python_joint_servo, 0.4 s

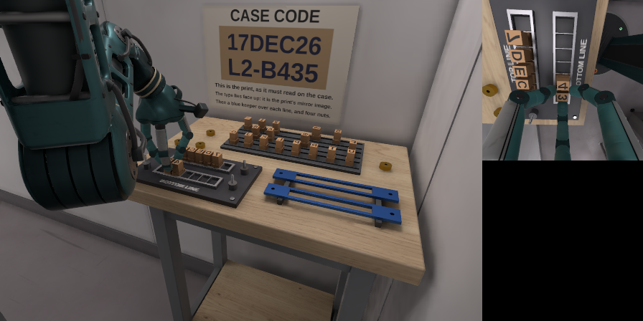R joints -58 -10 122 -36 -93 -124, 271 187 49, 0 -1 -100, -99 11 0, 22, tips 0 -21 153, 18 10 153, -14 8 152. Torso joints 770. Base. Camera 0 -308 354, 61 62 -50, 70 -71 -1
arm.servo_j([-1.016, -0.171, 2.135, -0.621, -1.616, -2.161])
arm.gripper.move(0.022)
arm.move_thumb(0.000, -0.021, 0.153)
arm.move_index(0.018, 0.010, 0.153)
arm.move_middle(-0.014, 0.008, 0.152)
torso.move(0.770)
base.move(0.000, 0.000, 0.000)

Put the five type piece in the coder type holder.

arm.servo_j([-0.950, -0.142, 2.201, -0.599, -1.660, -2.265])
arm.gripper.move(0.031)
arm.move_thumb(0.000, -0.023, 0.153)
arm.move_index(0.021, 0.012, 0.153)
arm.move_middle(-0.020, 0.012, 0.153)
